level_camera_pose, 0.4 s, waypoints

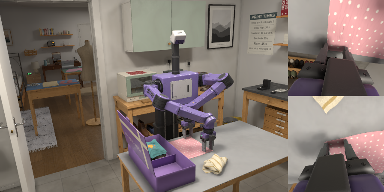R 393 767 1349, 0 100 0, -90 0 -43, 50. L 298 767 1552, 0 100 0, -90 0 -43, 50. Base. Camera 786, -1 27 96, 100 5 0
R598692587500600500410500457050 L574692638500600500410500457050 B500500500

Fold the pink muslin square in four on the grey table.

R598694587500600500410500457050 L574694638500600500410500457050
